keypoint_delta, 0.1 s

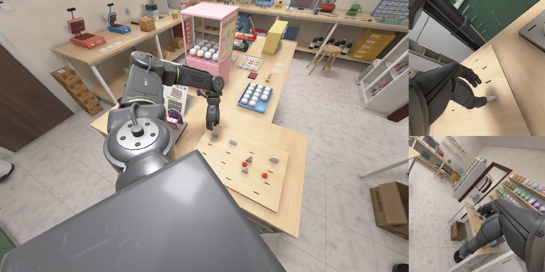R 549 162 -133, 32 92 21, 77 -39 50, 81, tips 13 -10 103, 18 89 104, 3 90 105, -11 90 102, -24 88 86. L 34 537 469, 11 99 7, 17 -9 98, 30, tips 12 -18 105, 20 -60 105, 6 -61 105, -8 -34 55, -18 -33 50. Base. Head 57 54. Camera 1475, 0 81 59, 100 0 0

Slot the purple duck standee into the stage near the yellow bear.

R500500500500500500500501500t500500500r500500500 L498523511548493475521493474t500500500r500500500l500500499 B500500500 E499500
